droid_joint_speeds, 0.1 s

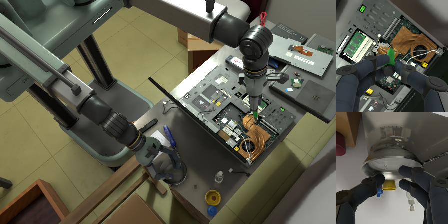R joints -3 69 73 9 -24 -103, 681 -124 36, 70 10 -71, -15 99 -1, 20, tips 0 -19 146, 12 18 147, -12 18 147. L joints 0 89 261 0 -77 114, 783 176 137, 21 0 -98, 41 -91 9, 6, tips 0 11 146, 12 -11 146, -12 -13 146. Torso joints 636. Camera 864 -259 828, -36 32 -87, 78 62 -10

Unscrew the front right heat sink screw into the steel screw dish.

[0.00, 0.00, 0.000, 0.00, 0.00, 0.00, 0.84, 0.000, 0.000, 0.000, 0.000, 0.000, 0.000, 0.000, 0.000, 0.000, 0.02, 0.00, 0.004, 0.01, 0.00, -2.23, 1.00, 0.000, 0.000, 0.000, 0.000, 0.000, 0.000, 0.000, 0.000, 0.000, 0.000]
